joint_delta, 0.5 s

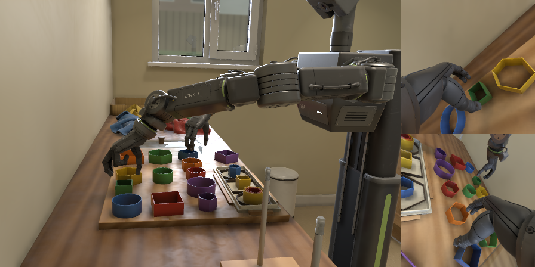R joints 74 49 -84 120 57 -58 35, 479 -86 92, 0 0 -100, 75 66 0, 65, tips 12 0 105, 20 78 105, 5 78 105, -8 34 55, -17 33 50. L joints 90 21 -108 60 69 -48 53, 710 139 81, 0 0 -100, -100 -1 0, 56, tips 12 -5 104, 20 -74 105, 6 -73 105, -8 -34 55, -18 -32 50. Torso joints 729. Base. Camera 653 1009 388, -16 -96 -22, -99 15 4

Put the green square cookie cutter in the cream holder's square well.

R488591502463535551441501t500500500i500500500m500500500l500500500 L499500500499500500499501t500500500i500500500m500500500r500500500l500500500 B500500500
